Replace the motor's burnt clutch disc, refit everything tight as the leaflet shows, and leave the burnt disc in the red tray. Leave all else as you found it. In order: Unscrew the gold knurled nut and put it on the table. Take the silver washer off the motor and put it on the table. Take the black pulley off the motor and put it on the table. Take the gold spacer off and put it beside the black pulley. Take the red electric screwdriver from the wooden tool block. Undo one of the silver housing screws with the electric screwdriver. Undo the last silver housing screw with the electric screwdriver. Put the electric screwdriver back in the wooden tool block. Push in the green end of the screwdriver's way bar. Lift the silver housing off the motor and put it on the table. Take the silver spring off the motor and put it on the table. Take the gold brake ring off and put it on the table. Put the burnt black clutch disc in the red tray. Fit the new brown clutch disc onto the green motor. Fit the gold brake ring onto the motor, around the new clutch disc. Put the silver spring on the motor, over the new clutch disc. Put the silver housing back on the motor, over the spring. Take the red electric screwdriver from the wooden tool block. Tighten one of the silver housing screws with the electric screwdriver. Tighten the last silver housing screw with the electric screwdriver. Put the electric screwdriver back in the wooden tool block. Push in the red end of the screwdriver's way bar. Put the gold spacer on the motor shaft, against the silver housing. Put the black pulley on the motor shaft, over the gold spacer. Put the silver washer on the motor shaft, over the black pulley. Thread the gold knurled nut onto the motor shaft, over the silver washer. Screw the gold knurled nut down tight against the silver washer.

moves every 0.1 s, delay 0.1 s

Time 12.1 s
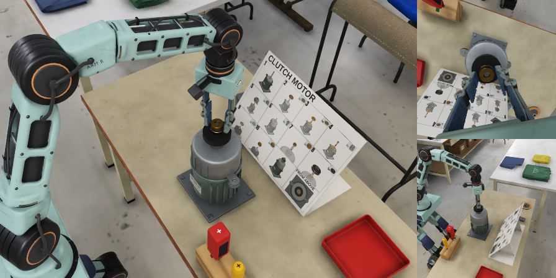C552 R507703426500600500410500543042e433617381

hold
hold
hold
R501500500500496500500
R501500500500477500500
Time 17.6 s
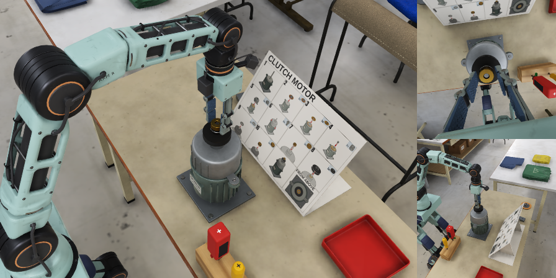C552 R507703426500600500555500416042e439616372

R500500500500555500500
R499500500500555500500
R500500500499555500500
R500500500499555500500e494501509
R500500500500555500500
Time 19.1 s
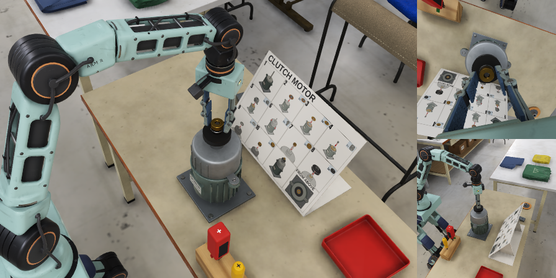C552 R507703426499600500410500543042e433617381

R500500500500500500477
hold
hold
hold
hold
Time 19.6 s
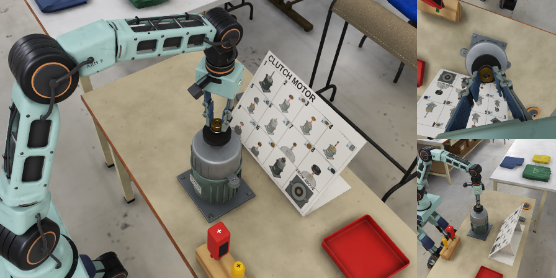C552 R507703427499600500410499543029e433617381

hold
R501499500500496500500
R501499500500476500500
R501499500501456499500
R501499499501447499500
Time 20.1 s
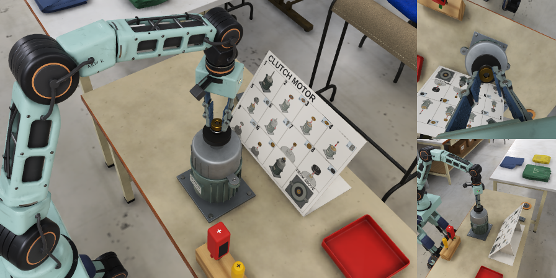C552 R507703427499600499404499529029e433617381

R501499499501445500500
R501499499501444500500
R501499500501444500500
R501499500501445500500
R502499500501445500500
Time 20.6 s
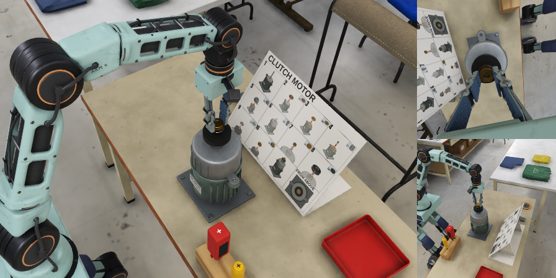C552 R506703427499600499426499433029e436617377

R502499500501445500500
R502499500501445500500
R502499500501445500500
R502499500501444500500
R502499500501444500500
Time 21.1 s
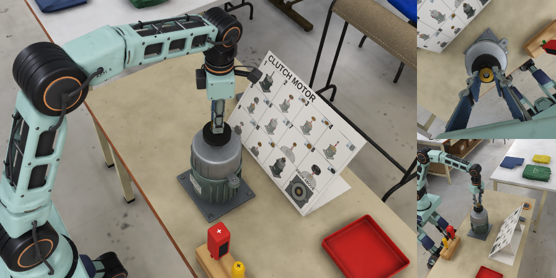C552 R506703426499600499520499402029e438616374

R502499500502444500500
R502499501502444500500
R502499501501444500500
R501499501501445500500
R501499501501445500500
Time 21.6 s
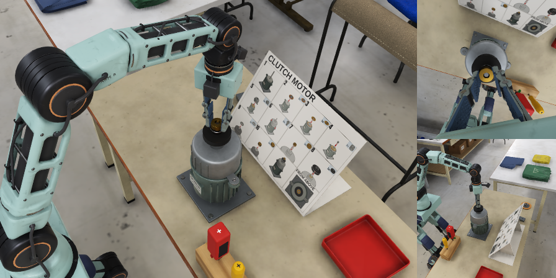C552 R506703426500600499595500470029e441616371

R501499501501444501500
R501499501501445501500
R501499501501444501500
R501499501501444501500
R501499501501444500500
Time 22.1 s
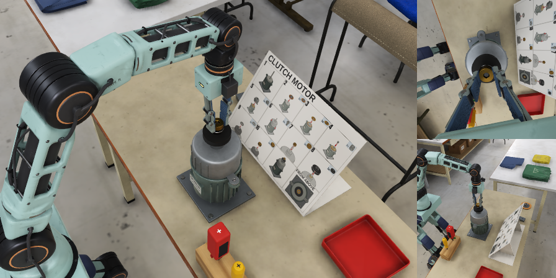C552 R507703426500600499575500567029e443616368

R500499501501445500500
R500499500500445500500
R500499500501448500500
R500499500501468500500
R500499500500489500500
